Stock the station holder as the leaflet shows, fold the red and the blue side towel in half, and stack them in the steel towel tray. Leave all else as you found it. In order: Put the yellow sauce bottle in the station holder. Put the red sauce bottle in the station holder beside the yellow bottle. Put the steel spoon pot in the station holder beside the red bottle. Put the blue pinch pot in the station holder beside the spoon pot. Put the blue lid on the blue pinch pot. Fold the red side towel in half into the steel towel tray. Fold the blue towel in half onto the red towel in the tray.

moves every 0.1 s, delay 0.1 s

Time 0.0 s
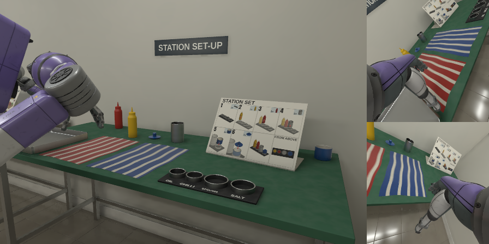C510 R407543475500600500589500546096t515488623i521606624m504606625r487607622e430507403 L341546547500600500411500454096t515512623i521394624m504394625r487393622e271551522

hold
R500498500 L500498500
R499492500e500497502 L499493500e505500505
R499485499e500492502 L499485499e508496508
R499478500e499486501 L500478499e509490509
R500475500e497483500 L500474500500500500500e511485510
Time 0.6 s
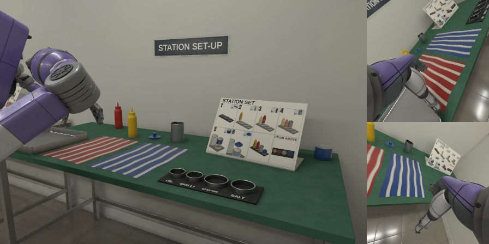C510 R407537475500600500589500546096t515488623i521606624m504606625r487607622e430504404 L341540547500600500411500454096t515512623i521394624m504394625r487393622e274549525

R500475500500500499500e497482500 L500475500e509484508
R500479500e498483499 L500479500e505484505
R500479500e498483499 L500480500e504483503
R500480500e498483499 L500480500e503483503
R500481500e498483499 L500480500e503483503
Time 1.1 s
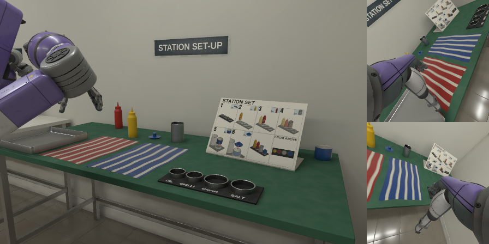C510 R407525475501600500589499546096t515488623i521606624m504606625r487607622e428494404 L341529547500600500411500454096t515512623i521394624m504394625r487393622e277540528

R500481500e499483498 L500481500e502483502
R500480500e498482498 L500480500e503483502
R500479500e498482498 L501479500e503482502
R501481500e499483499 L501481500e503483502
R501480500e499482499 L500480501e503482502
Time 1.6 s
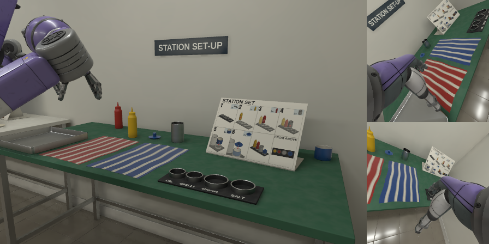C510 R407515475501600500589499546096t515488623i521606624m504606625r487607622e427485403 L341518547500600500411500454096t515512623i521394624m504394625r487393622e279531529

R501480500e499481498 L500479501e503482502
R500483500e499482498 L501482500e502483501
R500490501500500501500e500488499 L501490500e502490501
R501497501e501496500 Le503498501
Re501501501
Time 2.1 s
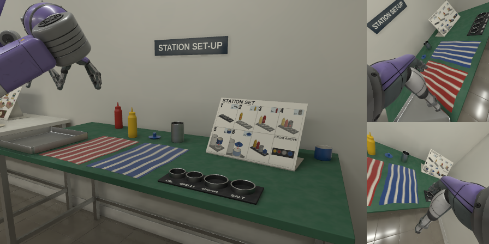C510 R407508475500600500589500546096t515488623i521606624m504606625r487607622e427478403 L341511547500600500411500454096t515512623i521394624m504394625r487393622e280525530

hold
hold
hold
hold
Li501500500r500513502
Li502500500m501500500r500540494
